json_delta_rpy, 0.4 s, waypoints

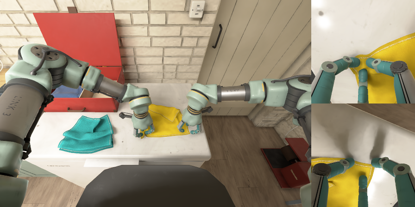R 457 -162 16, 1 0 -100, -98 18 -1, 37, tips 0 -27 147, 23 13 147, -22 13 147. L 439 60 13, 0 0 -100, 94 34 0, 14, tips 0 15 144, 13 -8 144, -13 -7 144. Base. Head 0 48. Camera 104 -1 600, 67 0 -75, 0 -100 0

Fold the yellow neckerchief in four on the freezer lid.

{"right": {"position": {"x": 0.0, "y": -0.5, "z": 5.2}, "rotation": {"roll": -0.1, "pitch": 0.2, "yaw": 0.0}, "grip": 0.32, "thumb": {"thumb_x": 0.0, "thumb_y": -5.2, "thumb_z": 0.5}, "index": {"index_x": 1.7, "index_y": 1.1, "index_z": -1.0}, "middle": {"middle_x": -3.6, "middle_y": 2.8, "middle_z": 1.0}}, "left": {"position": {"x": 0.3, "y": 0.3, "z": -3.3}, "rotation": {"roll": 0.0, "pitch": 0.1, "yaw": 0.0}, "grip": 0.14, "thumb": {"thumb_x": 0.0, "thumb_y": 3.0, "thumb_z": 2.0}, "index": {"index_x": 2.0, "index_y": -1.0, "index_z": 2.0}, "middle": {"middle_x": -2.0, "middle_y": -1.0, "middle_z": 2.0}}, "base": {"forward": 0.0, "left": 0.1, "turn_left": 0.0}}
